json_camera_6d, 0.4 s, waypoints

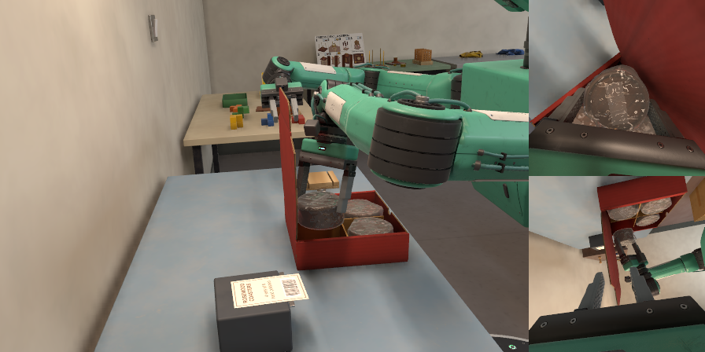R 54 -152 1220, 8 69 -72, 100 -8 3, 40. L 114 51 976, -16 98 9, -72 -18 67, 95. Base. Camera 492, -6 -94 -32
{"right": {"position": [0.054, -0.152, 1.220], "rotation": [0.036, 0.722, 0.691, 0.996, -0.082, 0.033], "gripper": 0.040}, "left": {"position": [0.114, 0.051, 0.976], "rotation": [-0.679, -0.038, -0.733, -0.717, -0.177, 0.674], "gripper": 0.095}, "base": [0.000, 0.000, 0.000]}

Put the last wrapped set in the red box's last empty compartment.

{"right": {"position": [0.054, -0.152, 1.219], "rotation": [0.036, 0.721, 0.692, 0.996, -0.081, 0.033], "gripper": 0.040}, "left": {"position": [0.112, 0.050, 0.979], "rotation": [-0.675, -0.034, -0.737, -0.721, -0.182, 0.669], "gripper": 0.087}, "base": [0.000, 0.000, 0.000]}
